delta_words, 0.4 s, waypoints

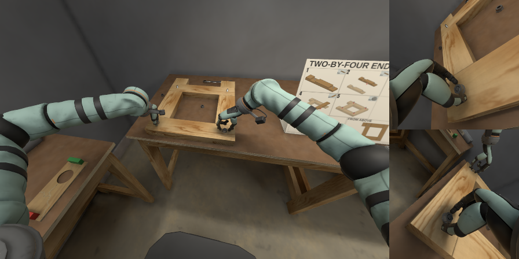R 115 409 376, 0 100 0, -98 0 20, 14, tips 13 20 104, 13 58 105, 6 36 62. L -190 410 436, 1 100 0, 8 0 -100, 15, tips 13 -20 104, 13 -58 105, 5 -37 62. Base. Camera 462, -3 74 68, 100 3 0

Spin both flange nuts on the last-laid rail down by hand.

R left 2 down 2 ccw 20 close 1t500500500i500499500m500500500 L down 2 away 1 ccw 20 open 1t500500500i500501500m500500500
